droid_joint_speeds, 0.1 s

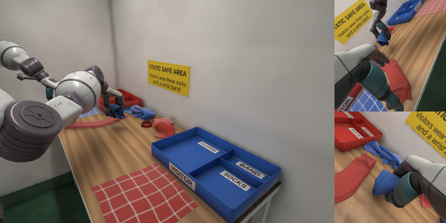R joints 51 23 -62 97 25 -72 44, 681 55 103, 1 0 -100, 95 31 1, 14, tips 21 40 153, 30 74 155, 6 76 154. L joints 58 79 -86 131 35 -34 40, 451 252 131, 7 -5 -100, -82 57 -8, 119, tips 21 14 152, 30 -130 153, 6 -130 154. Torso joints 570. Base. Camera 382 -884 477, 54 76 -36, 82 -57 1

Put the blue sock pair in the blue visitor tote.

[0.04, 0.02, 0.04, 0.07, 0.05, -0.08, -0.01, 1.00, -0.009, -0.009, 0.002, 0.000, 0.000, 0.000, 0.000, 0.000, 0.000, 0.00, 0.00, 0.00, 0.00, 0.00, 0.00, 0.00, 0.00, 0.000, 0.000, 0.000, 0.000, 0.000, 0.000, 0.000, 0.000, 0.000, 0.000, 0.000, 0.000, 0.00]
